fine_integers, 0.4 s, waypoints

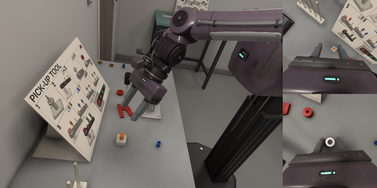R 552 -248 18, 53 24 -81, 41 -91 0, 43. L 621 206 210, 44 22 -87, 44 -90 0, 52. Base. Camera 684 591 584, -18 -77 -62, -98 11 14
55240,-24825,1771,-28088,-5932,-9073,4279,62139,20582,20995,-28556,-6606,-7551,5226,0,0,0

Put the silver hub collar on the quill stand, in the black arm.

55245,-24856,1771,-28141,-5965,-9043,41,62146,20578,20991,-28554,-6604,-7554,5226,-7,8,1
